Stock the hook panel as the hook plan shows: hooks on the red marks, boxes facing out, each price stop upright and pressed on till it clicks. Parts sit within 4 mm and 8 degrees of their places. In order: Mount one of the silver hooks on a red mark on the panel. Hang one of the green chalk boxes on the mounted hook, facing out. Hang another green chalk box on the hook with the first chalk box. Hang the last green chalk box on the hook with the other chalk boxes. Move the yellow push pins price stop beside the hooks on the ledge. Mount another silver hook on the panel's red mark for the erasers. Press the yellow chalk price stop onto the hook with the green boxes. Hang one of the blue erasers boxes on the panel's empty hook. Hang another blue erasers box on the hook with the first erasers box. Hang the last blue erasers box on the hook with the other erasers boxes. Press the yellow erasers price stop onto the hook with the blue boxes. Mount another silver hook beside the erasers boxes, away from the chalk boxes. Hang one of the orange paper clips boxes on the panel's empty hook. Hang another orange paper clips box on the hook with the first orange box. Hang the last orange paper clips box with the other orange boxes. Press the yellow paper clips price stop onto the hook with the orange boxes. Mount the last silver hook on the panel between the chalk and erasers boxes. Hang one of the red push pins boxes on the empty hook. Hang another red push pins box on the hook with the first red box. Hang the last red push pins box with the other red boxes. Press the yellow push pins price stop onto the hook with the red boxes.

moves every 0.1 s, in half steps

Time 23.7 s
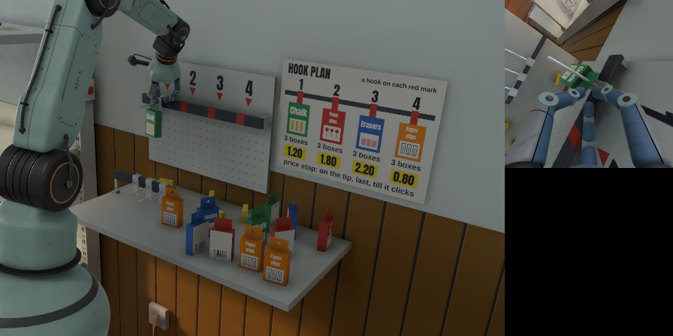C519 R437576618480584550548464580016t500486647i512507647m483510647e420503507

R540492441491486492500m504498500
R561514428486478489500
R576530425482472486500m504497499
R580538424482470486500
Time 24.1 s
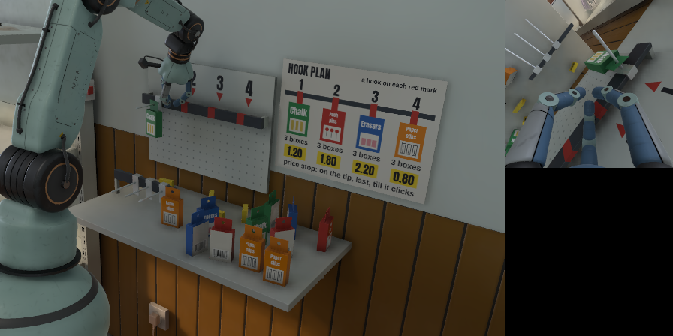C519 R449578603480590540534468589014t500486647i512507647m487508647e422502504

R582542424482470488500
R582544424482468488500
R586548427482466490500
R585548429483464491500
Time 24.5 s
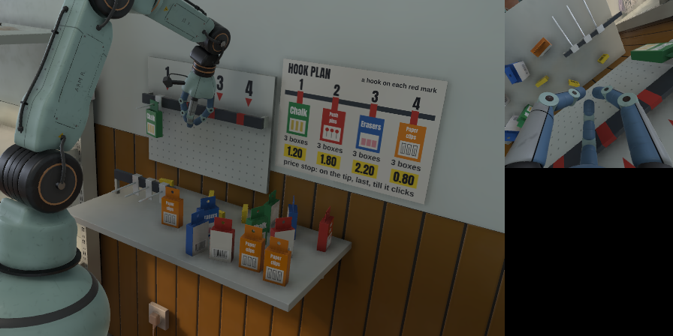C519 R466587587480595524509478597013t500486647i512507647m488507647e429504505

R587548430483464493500
R585546429485464495500
R587548430486464497500
R587548431486462499500
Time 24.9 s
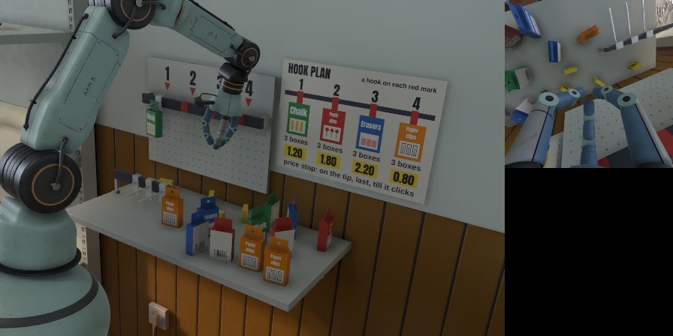C519 R485597571479597508482488598013t500486647i512507647m488507647e439509509

R589550432485462501500
R589550432485462501500
R587550431487462504500
R585552431487462506500
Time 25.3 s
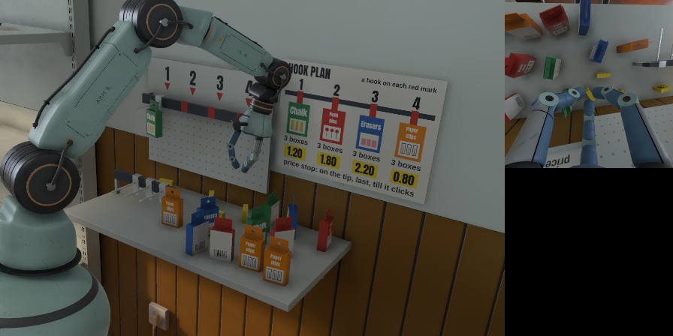C519 R504608556477597493456496590013t500486647i512507647m488507647e452518512

R573550439489466506500
R559544450491472506500
R537534467493482505500
R520524480496490501500
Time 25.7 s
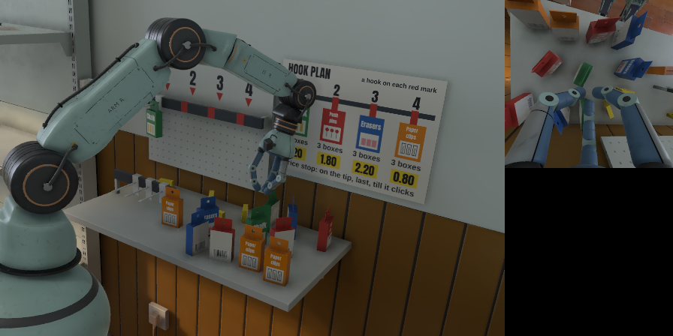C519 R516617544474595481439499579013t500486647i512507647m488507647e463528514

R508512491
hold
hold
R500500500500500500500
Rt500498500i502501500m498501500
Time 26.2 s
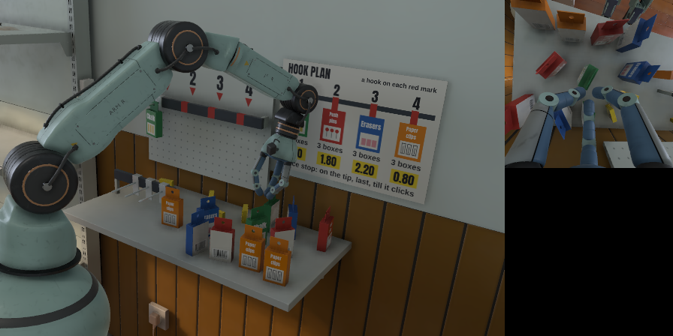C519 R517618543475595480437500578013t500486647i512507647m488507647e464528514

R498510498
R497522495
R493530493498502500500
R491532492
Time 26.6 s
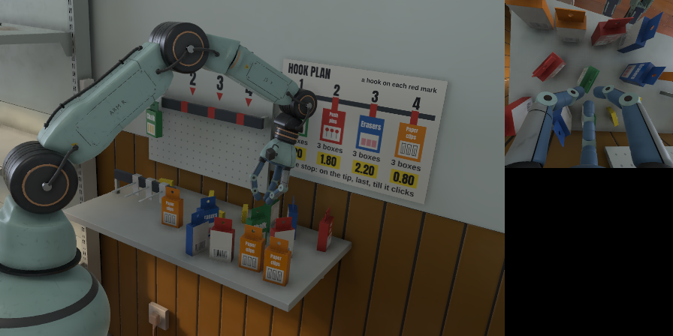C519 R517623542474595480438500578017t500484647i514508647m486508647e464529514

R493526495
R494518497
hold
hold
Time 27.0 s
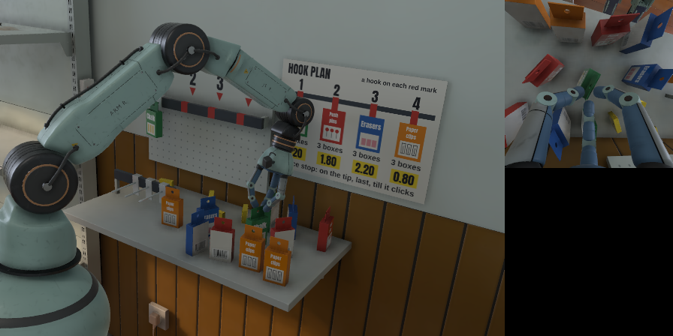C519 R515626541475595480438500578017t500484647i514508647m486508647e464529514

R500500498
hold
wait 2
Rt500505500i495497500m504497500
hold
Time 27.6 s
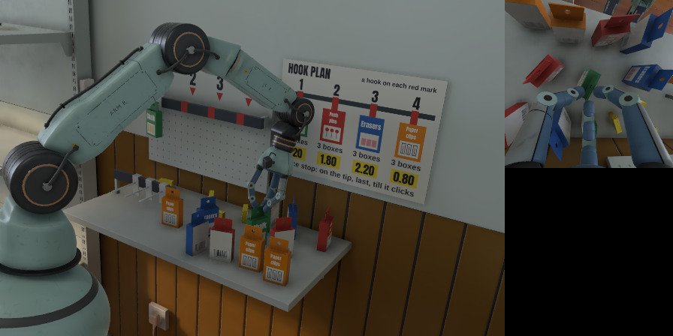C519 R516626541475595480438500578015t500485647i514508647m486508647e464529514

Rt500505500i495497500m504497500
Rt500505500i495497500m505498500
Rt500505500i495497500m505498500
Rt500502500m505497500
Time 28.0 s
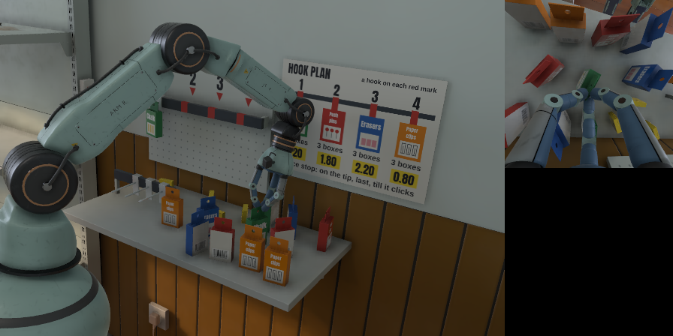C519 R516626541475595480438500578004t500490647i508505648m491506647e464529514

Rt500503498i495497497m504497498
Rt500508495i491494493m508494494
Rt500512493i487491490m512492491
hold
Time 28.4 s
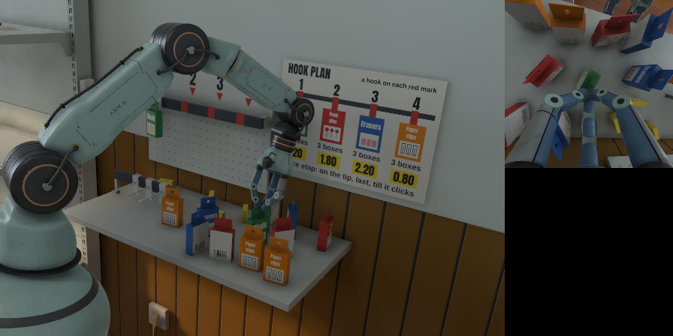C519 R516627541475595480438500578000t500491646i506504646m493504646e464529514

R499492504500500498500t500512494m511492492
R498478508
R484462521503508496500t500511494
R463452542508516491500
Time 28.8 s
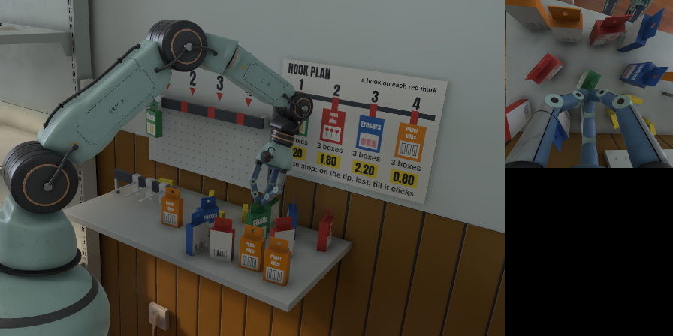C519 R514622543476595481440501580000t500492646i506504646m494504646e462527514

R441448560510524490500
R425448569513530488500
R415450571512532490500
R409452570511534494500i489490492m510491492
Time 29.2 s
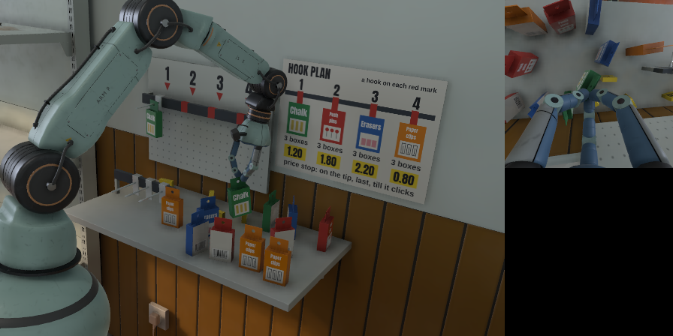C519 R499611558482598493457498590000t500492646i506504646m494504646e449516512

R403454567509536496500
R399456560508538500500
R395456555506538503500
R396456551503536507500
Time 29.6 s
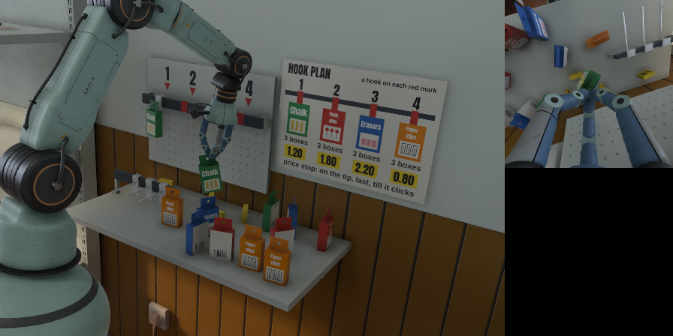C519 R478602571483598504483493598000t500491646i506504646m494504646e435507509

R394458552503538507500
R392458550500538508500
R393458548500538510500
R393458548500538510500
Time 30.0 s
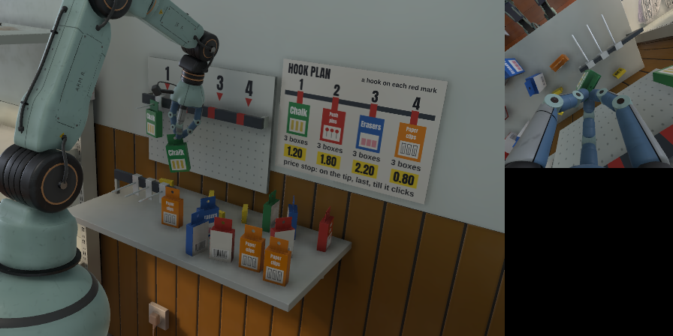C519 R454593583480597510512492599000t500491646i506504646m494504646e425503506

R394460551500538512500
R396460553499538514500
R403464556497538514500t500512494i490490493m510491493
R420470556497534514500
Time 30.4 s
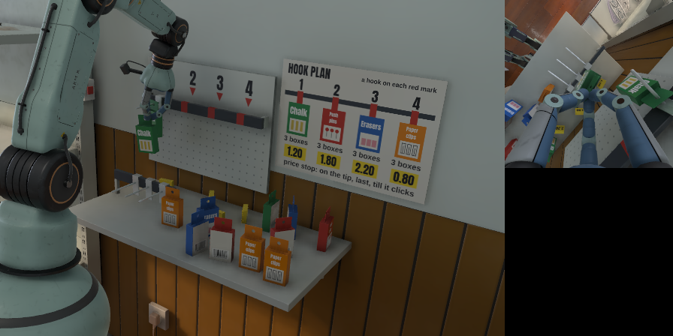C519 R432584594476596515540496591000t500491646i506504646m494504646e419502505

R444478548498526512500
R470488537498518508500
R489496522499510504500
R498500510
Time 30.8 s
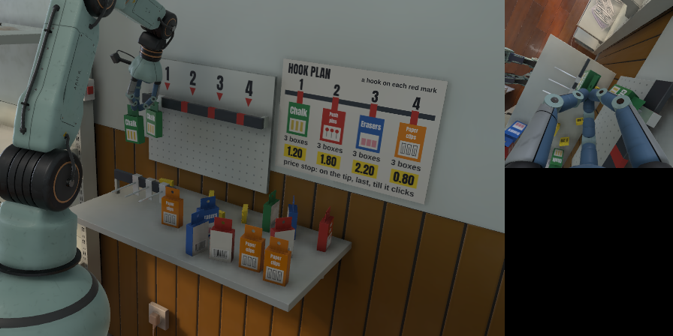C519 R423581602473595517553500585000t500491647i506504646m493504646e418503509

hold
R500500500502500500500
Rm509490493
hold
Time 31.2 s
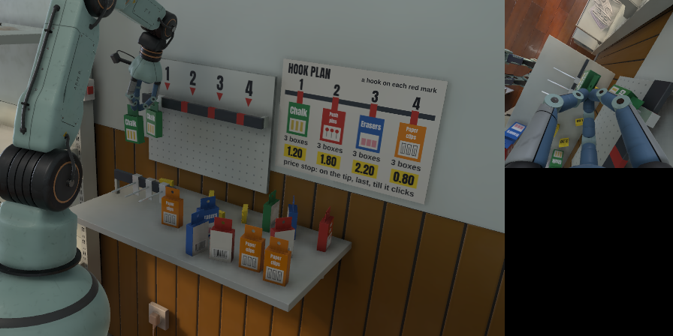C519 R423581602473594518553499585000t500491647i506504646m493504646e418503509

R502500500500500502500
R502500502501500504500
R503500505503498507500
R507500507505498507500i491490493
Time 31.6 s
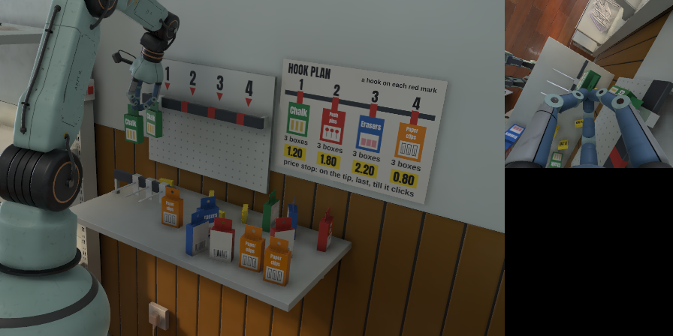C519 R424581603470593519553500585000t500491647i506504646m493503646e419503510

R508498512503498507500
R511498516
R516500523
R520500532
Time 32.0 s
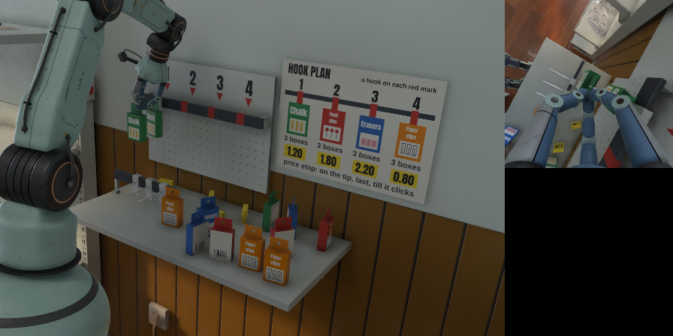C519 R426581606467592519552501585000t500491647i506504646m493503646e421505513

R523500537
R526500542
R525500540
R519500530t500513493i492490493m508491494
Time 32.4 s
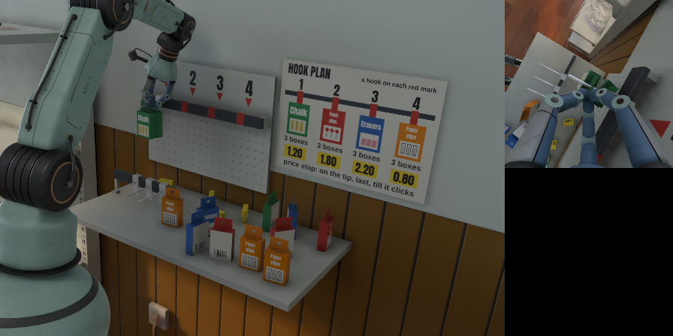C519 R431581615467592519552501585000t500491647i506504646m493503646e424511521

R509500514
R502498500
R497500495
hold
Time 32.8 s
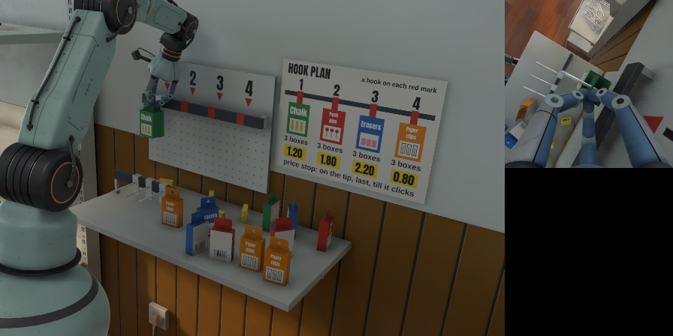C519 R432581616467592519552501585000t500491647i506504646m493503646e425512523

hold
hold
Rt500507497i496495497m504495497
Rt500499500i499500500m501500500
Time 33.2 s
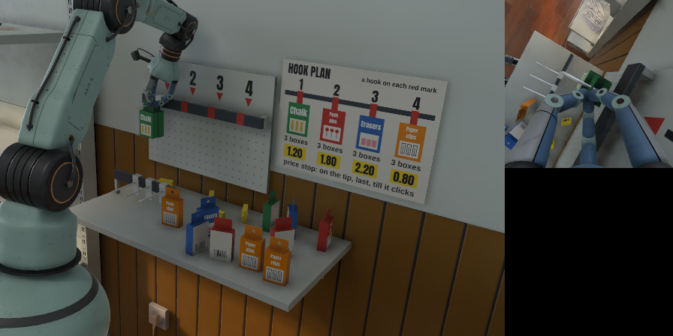C519 R432581616467592519552501585000t500491647i506504646m493504646e425512523

Rt500498500i502501500m498501500
Rt500496500i504502500m496502500
Rt500496499i505503499
Rt500496499i505502500m496502500
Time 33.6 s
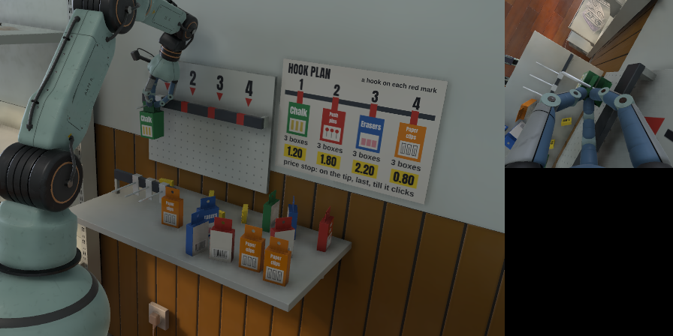C519 R432581616467592519552501585007t500487647i509506646m490505646e425512523

Rt500498499
hold
R502492498t500501500
R507482495
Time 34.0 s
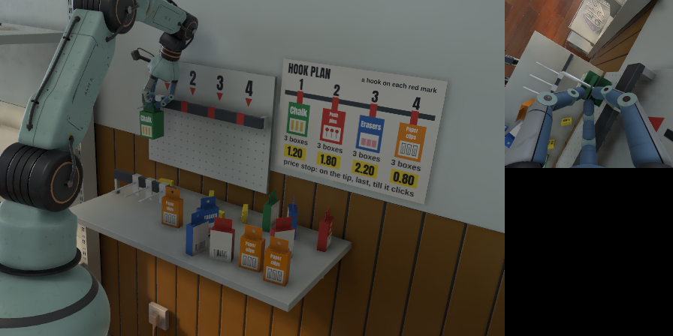C519 R432580616467592519552501585012t500485646i512507646m488507646e425512522

R515472487500502500500
R523466474498506498500
R543478456496516497500
R570506436495530495500
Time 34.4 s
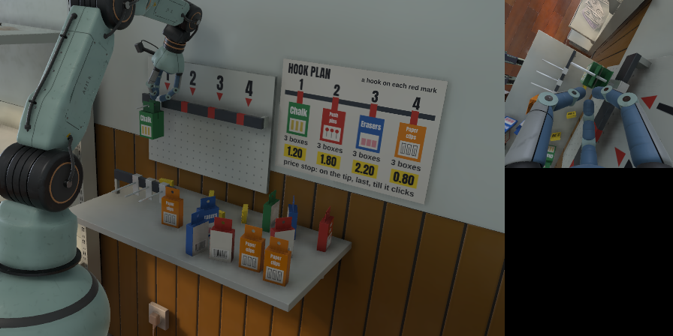C519 R438575610469593520557501582012t500486646i512507646m488507646e425509517

R588528426493540495500
R593540422493544495500
R594546425493544495500
R596550425495546495500
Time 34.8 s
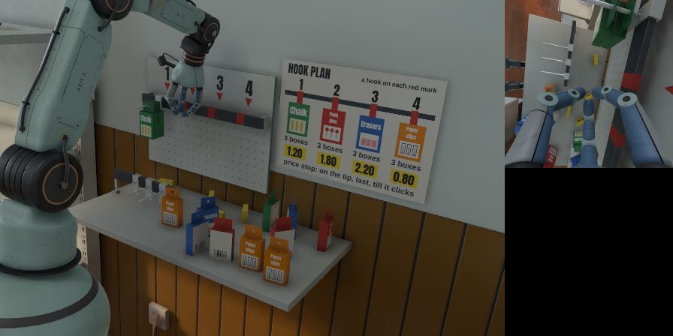C519 R458582594479595524580502560012t500486646i512507646m488507646e426504507

R596550427497546495500
R594550429498546498500
R595552431500546498500
R597552431502548500500
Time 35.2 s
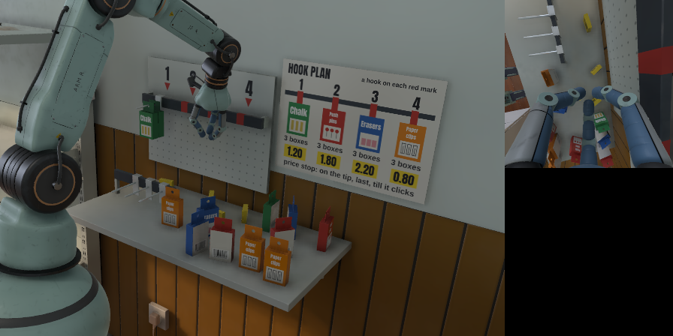C519 R479594579489595529596502529012t500486646i512507646m488507646e430503502

R597552433504550501500
R601554434506550503500
R600556436505550505500
R601556440505552505500
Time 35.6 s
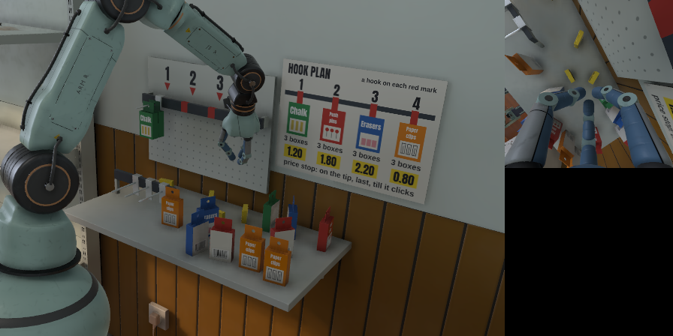C519 R501605565498593535600505492012t500486646i512507646m488507646e438505501

R594554455505552507500
R585552472500550508500
R565544488497538506500
R538532501495524503500
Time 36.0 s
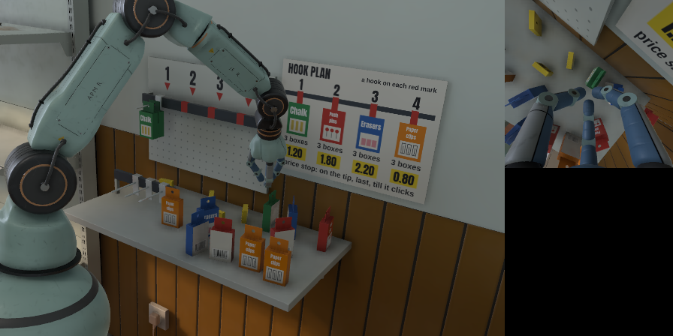C519 R519616557505593536591511459012t500486646i512507646m488507646e450512502

R517518507496512501500
R505506505
hold
R500500502
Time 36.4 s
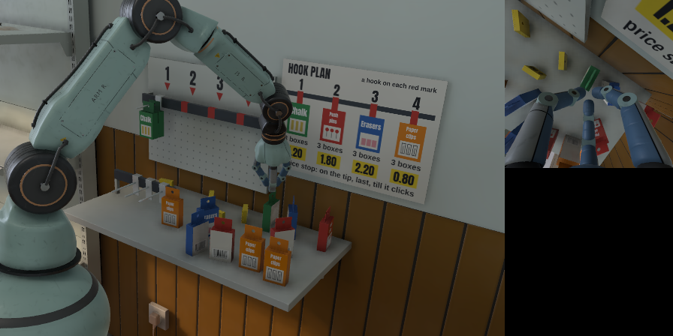C519 R521618558506594534588511454012t500486646i512507646m488507646e452514504

hold
R500506502t500498500i502501500m498501500
R501518504
R503528507
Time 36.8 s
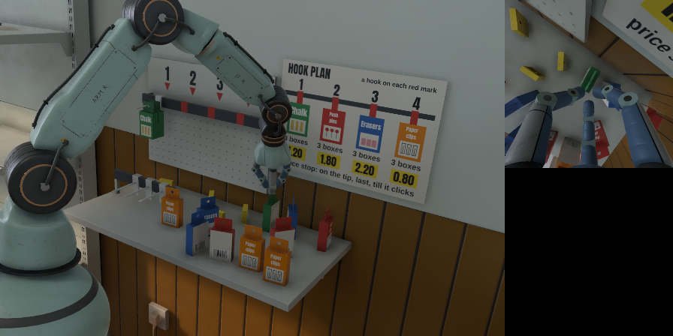C519 R522621559506594534588511454015t500484646i514508646m486508646e453514504

R502532511
R500530510
R501520506
R501512504
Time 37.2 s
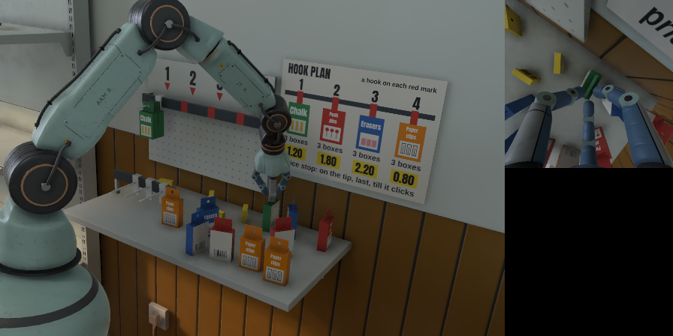C519 R522626561506594534588511454016t500484646i514508646m486508646e455517507

hold
hold
hold
Rt500504500i496498500m504498500
hold
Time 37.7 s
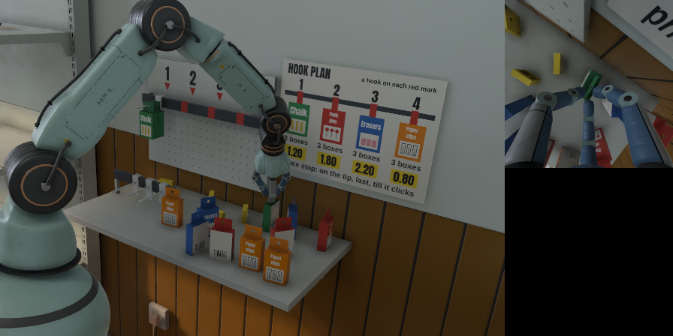C519 R522627561506594534588511454013t500486646i513507647m487507646e455517507

Rt500504500i496498500
Rt500504500i496497500m504498500
Rt500504500i496497500m504498500
Rt500504500i496497500m504498500
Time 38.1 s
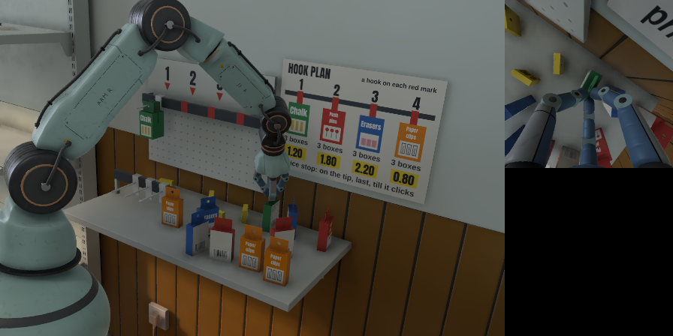C519 R522627561506594534588511454004t500490647i509505647m491506647e455517507

Rt500500499i499499499m501499499
Rt500504498i494497496m505496497
Rt500508495i489494492m509494493
Rt500511494i488492492m511492492
R500498498m510493493
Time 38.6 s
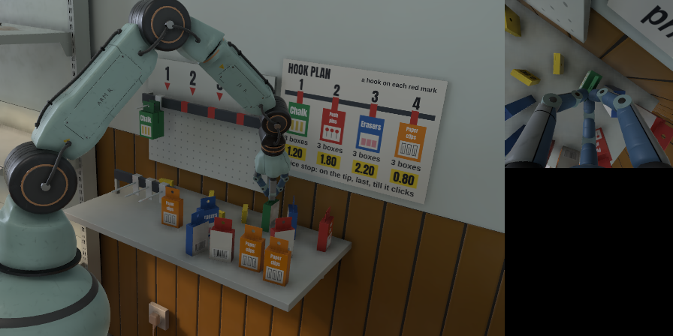C519 R522627561506594534588511454000t500491646i506504645m494504645e455517507

R497486495502500500500m511493493
R489468492504496501500i490493494
R468450488506488499500
R443436491509476498500
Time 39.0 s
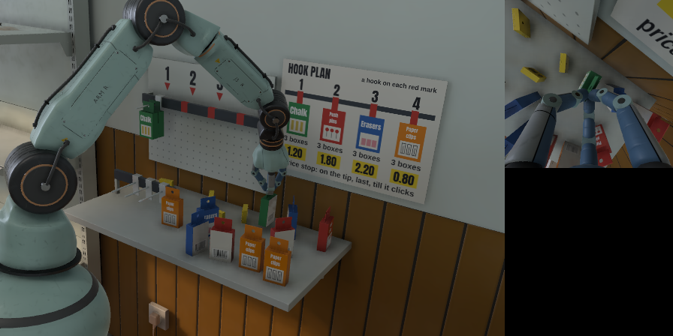C519 R519620559505593537590512458000t500491646i506504645m494504645e451513504

R415434506505464495500
R400440523500456492500
R391446536494452491500
R392452540491452492500
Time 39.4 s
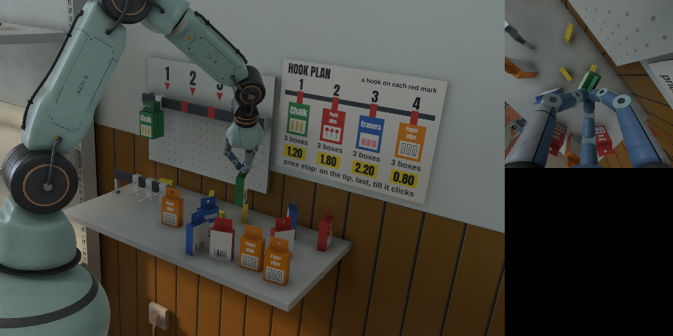C519 R498607563499593538599506486000t500491646i506504645m494504645e436504499

R390456543491450492500
R389460545491450494500t500510495i491492494
R389460547493450496500
R390460550494450497500
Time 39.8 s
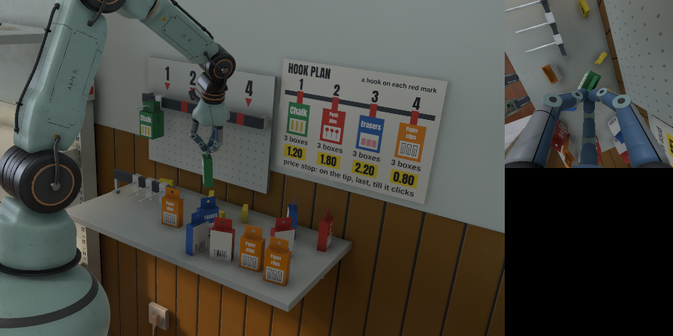C519 R474598572492595530597501523000t500491646i506503645m494504645e425500498

R390462550496450497500
R392464552498450500500
R392464554500450500500
R392464554502450500500
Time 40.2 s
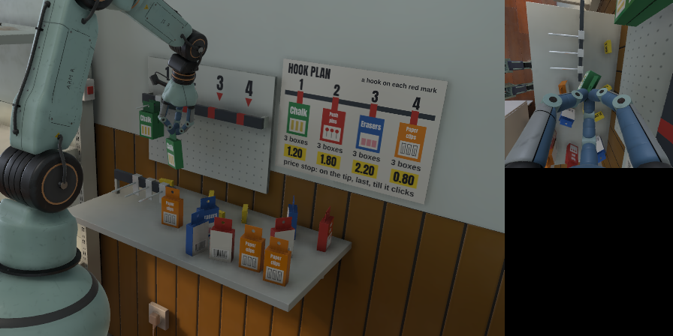C519 R451591583485596524583499556000t500491646i506503646m494504645e420499498

R391464556502452502500
R397466559503454505500
R412470562503462507500
R433478560503472507500
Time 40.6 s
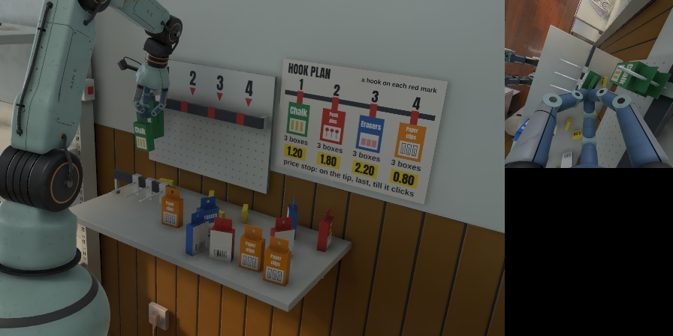C519 R429583595476595519560499580000t500491646i506503645m494504645e418501504

R460486547503484505500i488493492
R482494531502492502500
R495498515
hold
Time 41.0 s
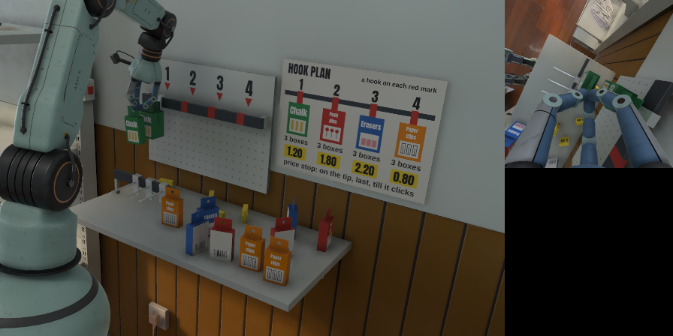C519 R423581603473595517554500584000t500491646i506503645m494504645e418503510

hold
R500500500
hold
R500500502501500504500
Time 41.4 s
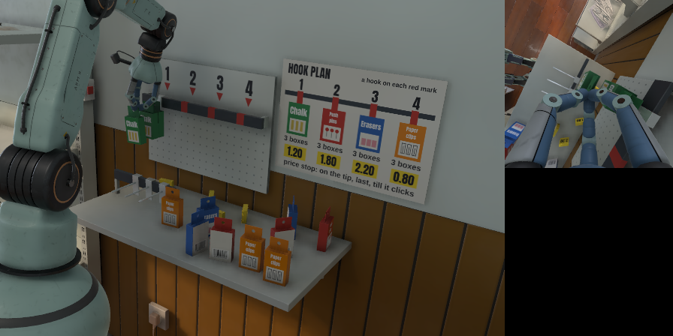C519 R423581603473595518554499584000t500491646i506503645m494504645e418503510

R502498502500500508500
R506498503500502512500
R505498507501502516500
R508500512
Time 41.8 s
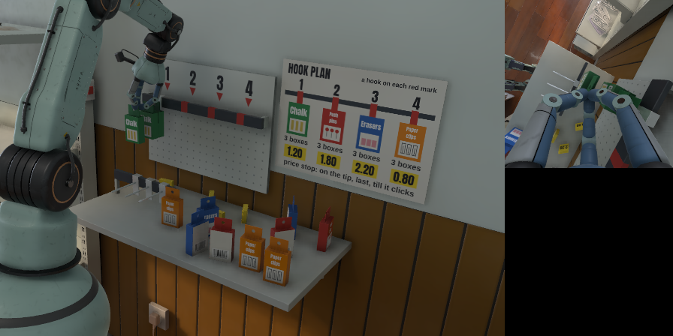C519 R424581604465592518554504584000t500491646i506503645m494504645e420504511

R513500517
R514500523500500502500
R517500528
R517500526
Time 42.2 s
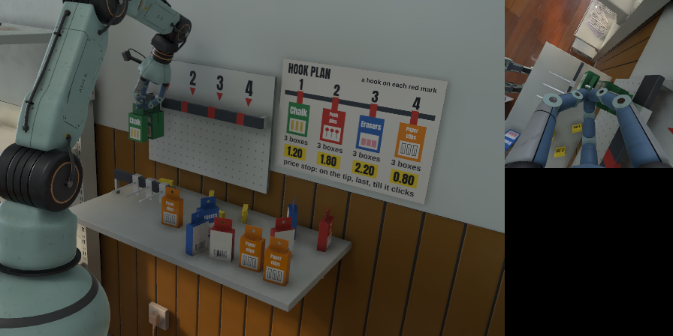C519 R427581608463591518554505584000t500491646i506503645m494504645e422507516

R512500521
R506500511
hold
hold
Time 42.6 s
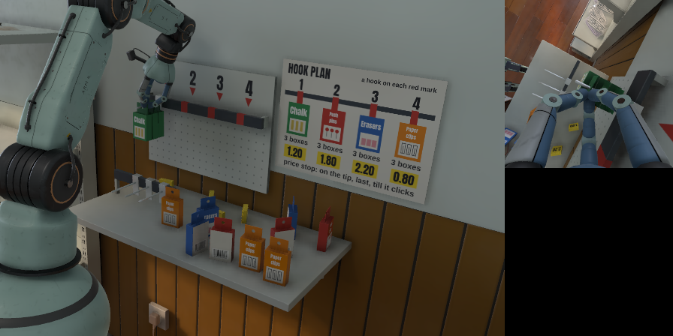C519 R429581611463591518554505584000t500491646i506503645m494504645e424509519

hold
Rt500505497i494497496m505497497
Rt500500501i499500500m501500500
Rt500498500i502501500m498501500
